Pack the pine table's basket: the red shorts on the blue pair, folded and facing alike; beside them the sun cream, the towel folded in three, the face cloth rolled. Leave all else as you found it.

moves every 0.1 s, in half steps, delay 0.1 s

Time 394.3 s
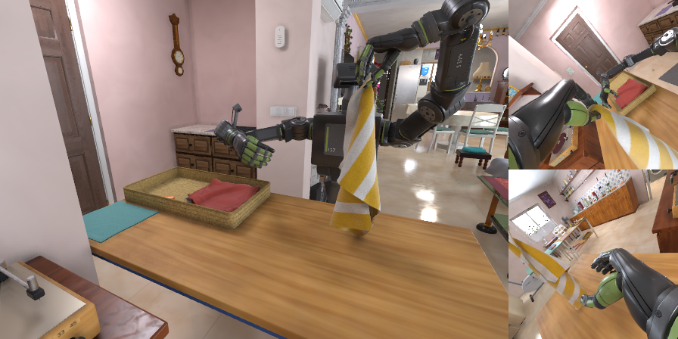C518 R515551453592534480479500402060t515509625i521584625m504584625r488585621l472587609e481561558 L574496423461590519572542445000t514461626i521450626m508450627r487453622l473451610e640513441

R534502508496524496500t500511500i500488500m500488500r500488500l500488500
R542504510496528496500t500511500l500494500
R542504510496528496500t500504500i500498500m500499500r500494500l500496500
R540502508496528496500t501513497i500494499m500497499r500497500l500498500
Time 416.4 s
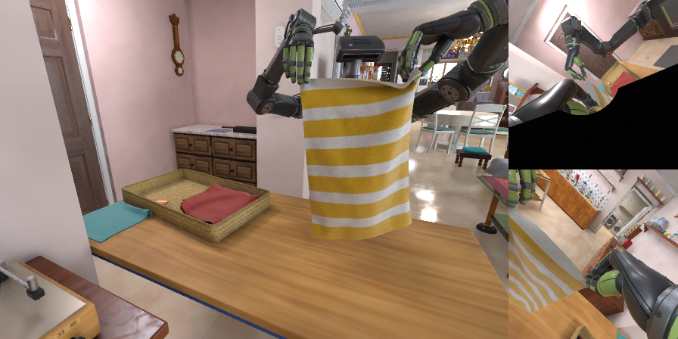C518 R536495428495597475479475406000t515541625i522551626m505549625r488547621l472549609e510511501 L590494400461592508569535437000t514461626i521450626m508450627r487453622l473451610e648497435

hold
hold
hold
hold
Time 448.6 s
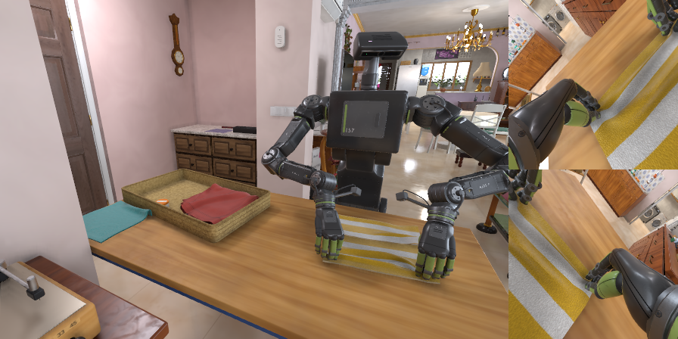C518 R560620409500600497498497400001t516536625i522552626m505551626r487547622l472549609e522572502 L614619390497600498561504579001t515461625i522445627m505445627r488453622l472451609e703563433

R494510504e474450482
Re476448480
Re482450480
hold
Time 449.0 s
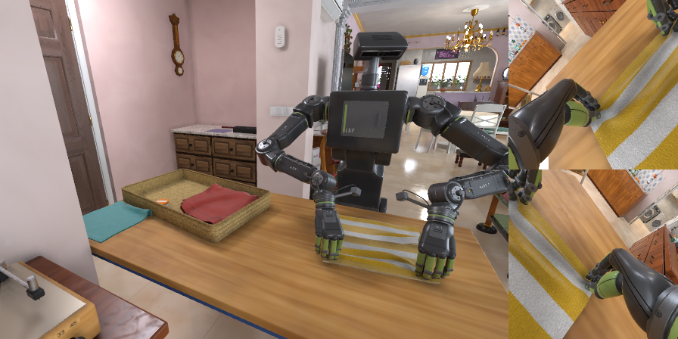C518 R560620409500600497498497400001t516536625i522552626m505551626r487547622l472549609e516560498 L614619390497600497561504579001t515461625i522445627m505445627r488453622l472451609e703563433

R494510506
Re498496500
hold
hold
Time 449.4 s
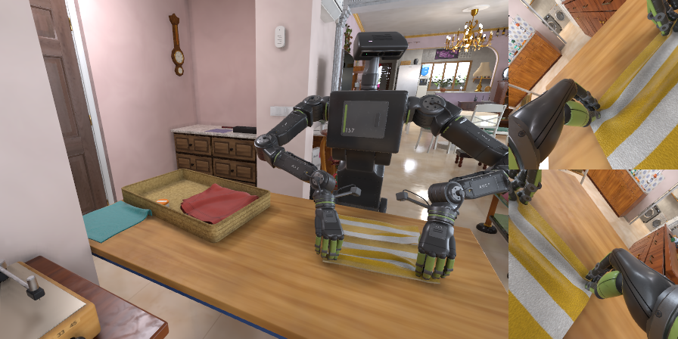C518 R560620409500600497498497400001t516536625i522552626m505551626r487547622l472549609e515556496 L614619390497600498561504579001t515461625i522445627m505445627r488453622l472451609e703563433

R496502508 L504502506
R498494512 L504494510
R498488512 L502488512
R500480512 L500484512
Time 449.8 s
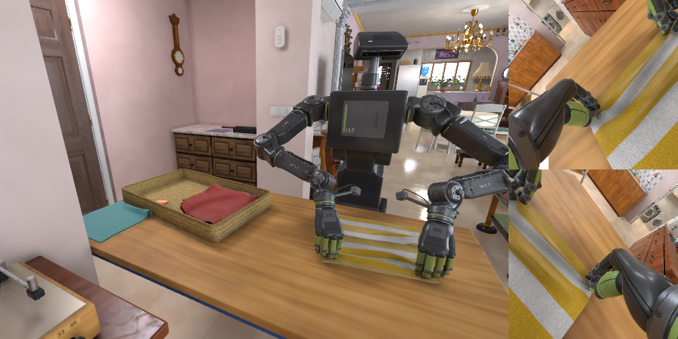C518 R560619410500600498498498400001t516536625i522552626m505551626r487547622l472549609e515555497 L614619391498600498561503579001t515461625i522445627m505445627r488453622l472451609e704562433

R502478512 L498480512500500498500
R504478512500502502500 L500478512
R504480512 L500480514
R504482514500500500500 L502482514
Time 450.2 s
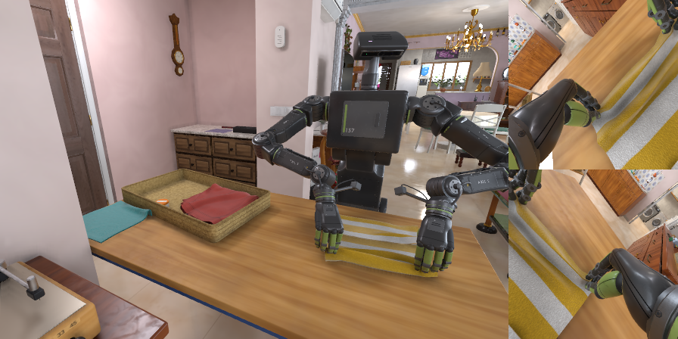C518 R560615412499600498497498400001t516536625i522552626m505551626r487547622l472549609e513554497 L614615393499600498561502579001t515461625i522445627m505445627r488453622l472451609e704561432

R504482516 L504482516
R504482516 L504482516
R506482516 L504482516
R506482518 L504482516
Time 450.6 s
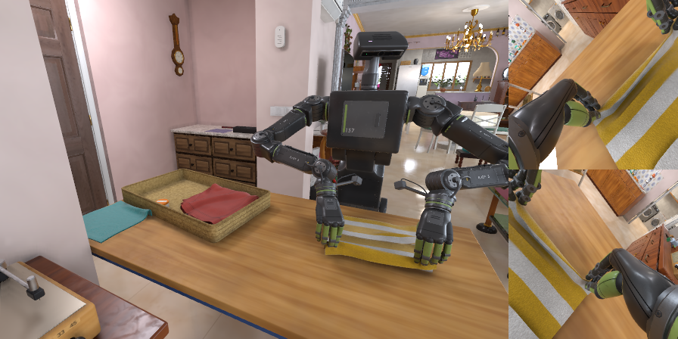C518 R561612415499600498497498400001t516536625i522552626m505551626r487547622l472549609e512553499 L615612396499600498561502579001t514461625i522445627m505445627r488453622l472451609e706560433

R504482516 L504480516
R504482516 L504480516
R504482516 L504482516
R504484516 L504484516
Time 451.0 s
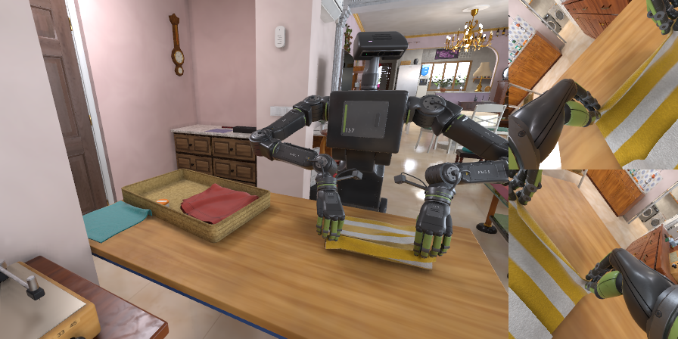C518 R562608418499600498497498400001t516536625i522552626m505551626r487547622l472549609e510552500 L616608399499600498561502579001t514461625i522445627m505445627r488453622l472451609e708559433

R504488510 L504490510
L500494506
R500498502 Lm500512494
hold
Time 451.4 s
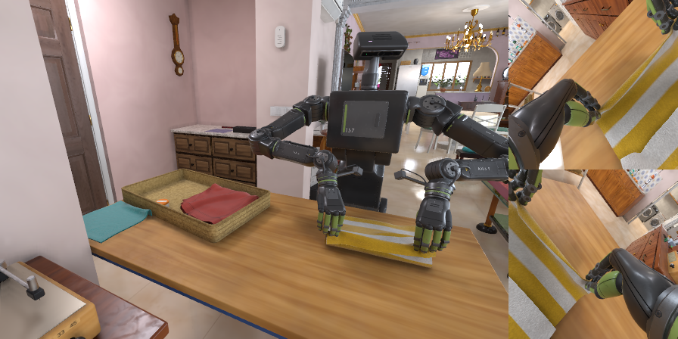C518 R563606420499600498497498400001t516536625i522552626m505551626r487547622l472549609e510551500 L617606401499600498561502579001t514461625i522445627m505445627r488453622l472451609e709558433

L500498502
hold
R500498504
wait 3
R502492510 L500494508
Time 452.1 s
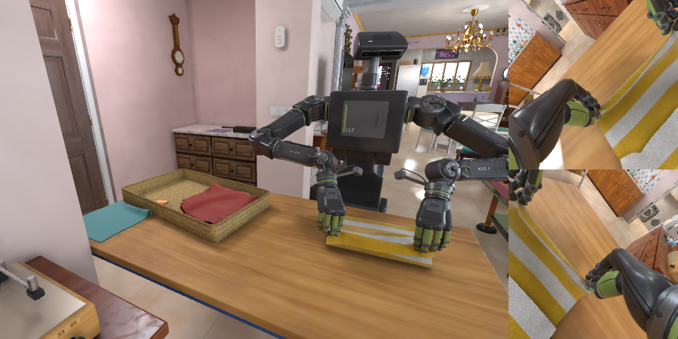C518 R563606420499600498497498400001t516536625i522552626m505551626r487547622l472549609e510551500 L617606401499600498561502579001t514461625i522445627m505445627r488453622l472451609e709558433

R506486518 L502488514
R506482520 L504484516
R506482520e492488502 L504486516
R506484520 L502488516
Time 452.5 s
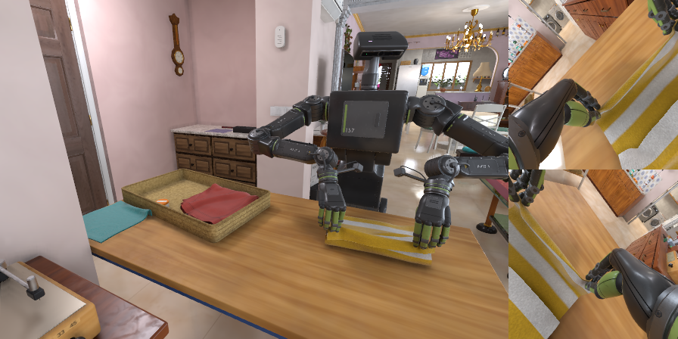C518 R564604423499600498497498400001t516536625i522552626m505551626r487547622l472549609e509551501 L618604403499600498561502579001t514461625i522445627m505445627r488453622l472451609e709557433

R508484520 L502486516
R508482518500498498500 L502484514
R506484516 L502486514
R502490512 L502492510
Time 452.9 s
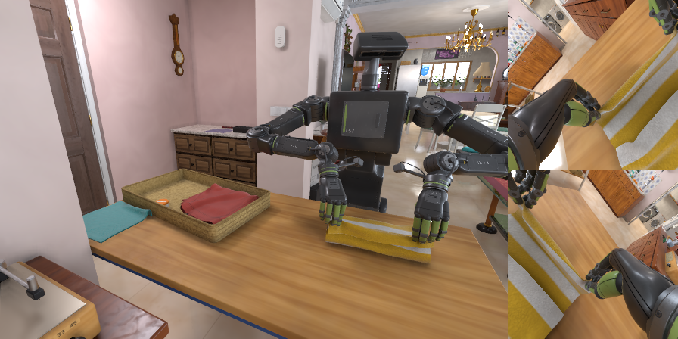C518 R566600427500600498498498400001t516536625i522552626m505551626r487547622l472549609e507549502 L618602406499600498561502579001t514461625i522445627m505445627r488453622l472451609e710557433

R500496506
hold
hold
hold
B499500500
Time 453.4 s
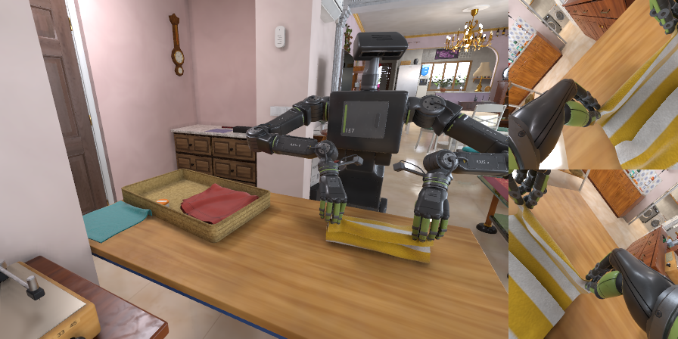C518 R566600427500600498498498400001t516536625i522552626m505551626r487547622l472549609e507549503 L618601407499600498561502579001t514461625i522445627m505445627r488453622l472451609e711556434

B490499500
B475496500
B462494500
B457494499
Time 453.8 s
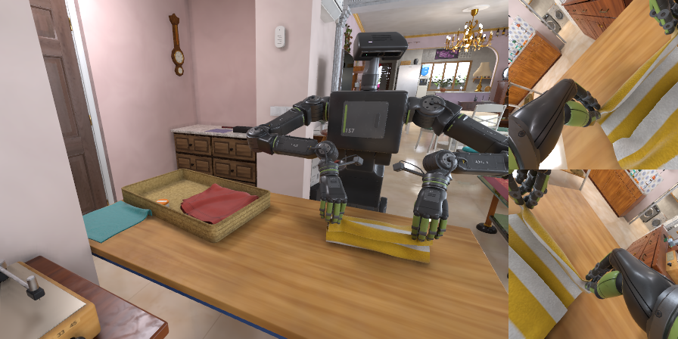C518 R568601430500600498498498400001t516536625i522552626m505551626r487547622l472549609e508549507 L620602410499600499561501579001t514461625i522445627m505445627r488453622l472451609e713556438

B461495499
B475496500
hold
L492506484
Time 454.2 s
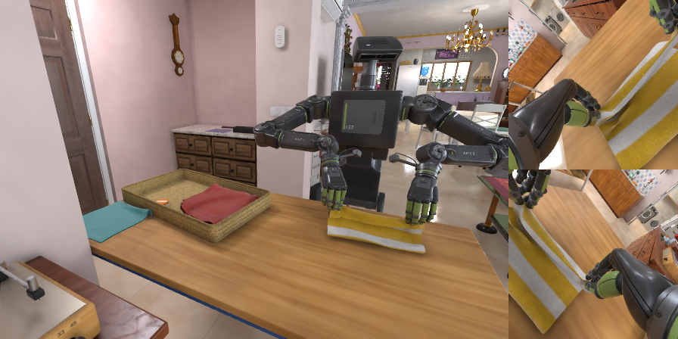C518 R574599449500600497497497400001t516536625i522552626m505551626r487547622l473549609e514549522 L626600428499600497561503579001t514461625i522445627m505445627r488453622l472451609e718556453

hold
hold
R504492512
hold
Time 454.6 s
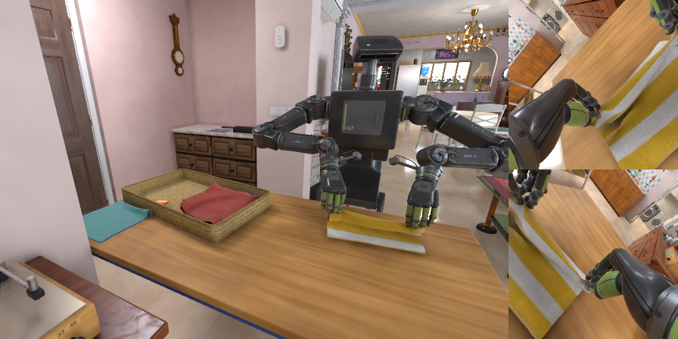C518 R573601446500600498497498400001t516536625i522552626m505551626r487547622l473549609e514549522 L625602425499600499561501579001t514461625i522445627m505445627r488453622l472451609e717556453

hold
hold
hold
hold
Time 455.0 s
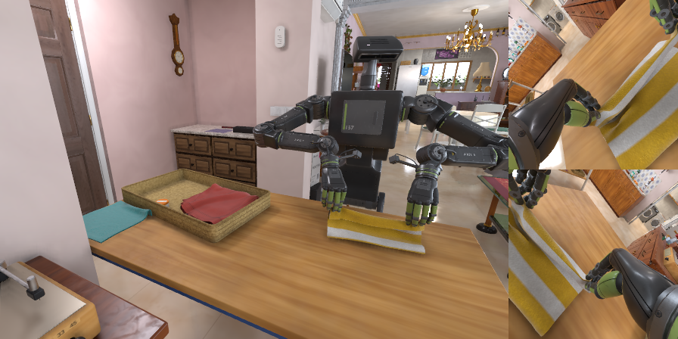C518 R573600447500600498497498400001t516536625i522552626m505551626r487547622l473549609e514549522 L625601426499600498561502579001t514461625i522445627m505445627r488453622l472451609e718556453

hold
hold
hold
R502504510496500500500 L502504508498500502500
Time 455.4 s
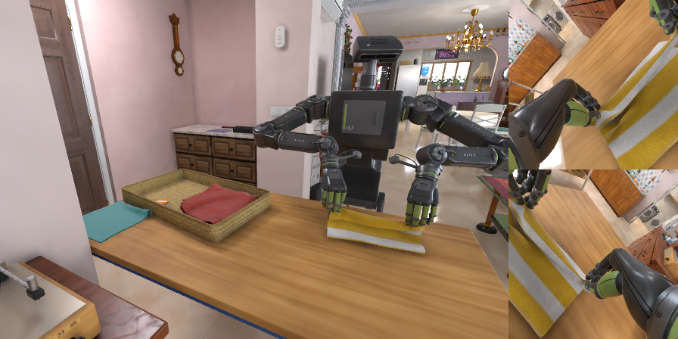C518 R573600447500600498498498400001t516536625i522552626m505551626r487547622l473549609e514549522 L625601426499600498561502579001t514461625i522445627m505445627r488453622l472451609e718556453

R504510516494498500500 L504510512494502504500
R506512520492498500500 L506510516494502504500
R506512520492498500500 L506510516494502504500
R506512520492498500500 L504510516494502506500t505466483
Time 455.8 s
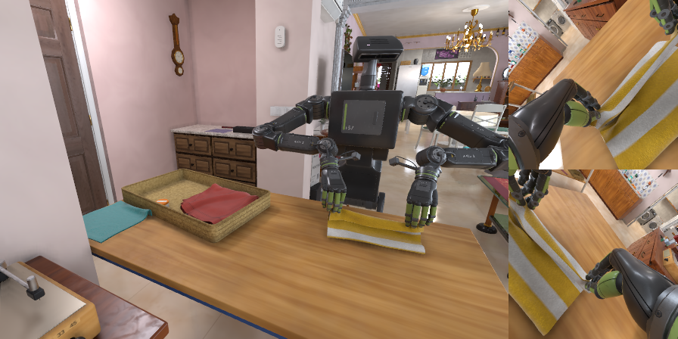C518 R574602449500600494498494400001t516536625i522552626m505551626r487547622l473549609e513551525 L626603428497600495562506579001t514461625i522445627m504445627r488453622l472451609e720557455

R506512520492498500500 L504510514494502506500
R506512520492498500500 L506512514494502504500
R506512520492498500500 L504512516494502504500
R504516518 L504512516
